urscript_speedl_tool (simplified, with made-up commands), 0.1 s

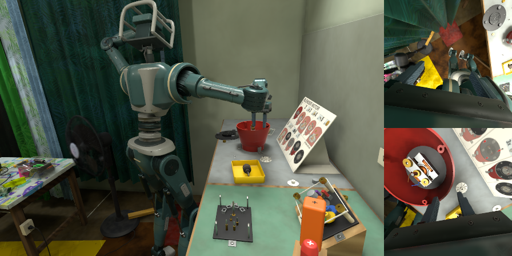R 323 371 1127, 0 100 1, 80 1 -60, 44. L -224 18 1496, 0 100 0, 69 0 -72, 110. Base. Camera 541, -2 30 95, 100 8 0

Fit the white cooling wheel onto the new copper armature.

right: speedl(in_tool([-0.110, 0.133, 0.131, 0.00, 0.01, 0.17]), a=5)
right: rq_move(102)
left: speedl(in_tool([0.000, 0.000, 0.000, 0.00, 0.00, 0.00]), a=5)
left: rq_move(0)
set_base([0.000, 0.000, 0.00])
